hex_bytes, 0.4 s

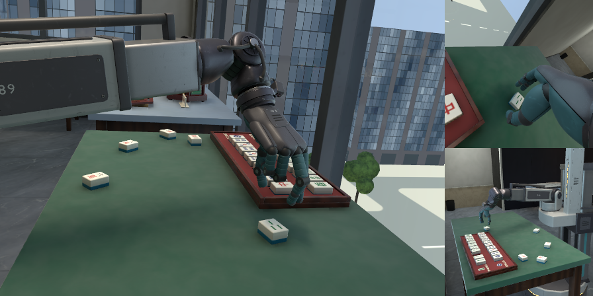R 115 234 589, 0 100 1, 63 1 -78, 58, tips 15 11 122, 24 84 123, 6 84 123, -9 32 79, -18 32 71. Base. Camera 306, 2 28 96, 100 -9 0

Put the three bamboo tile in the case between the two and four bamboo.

6D191786E7FE7FEA0A5ED800800800800800800800800800800800800800800800800800800
